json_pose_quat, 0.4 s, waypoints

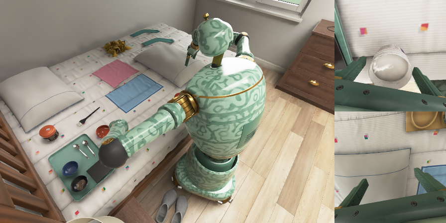R 560 -290 214, 16 4 -99, -26 97 0, 110. L 328 456 52, -1 0 -100, -18 -98 0, 109. Base. Camera -158 587 923, 48 -44 -76, -65 -76 2
{"right": {"position": [0.560, -0.290, 0.214], "rotation": [0.082, -0.129, 0.988, 0.010], "gripper": 0.110}, "left": {"position": [0.328, 0.456, 0.052], "rotation": [0.001, 0.996, -0.090, -0.005], "gripper": 0.109}, "base": [0.000, 0.000, 0.000]}

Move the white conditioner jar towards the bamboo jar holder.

{"right": {"position": [0.560, -0.290, 0.213]}, "left": {"position": [0.328, 0.456, 0.026], "rotation": [0.000, 0.996, -0.090, -0.004]}}
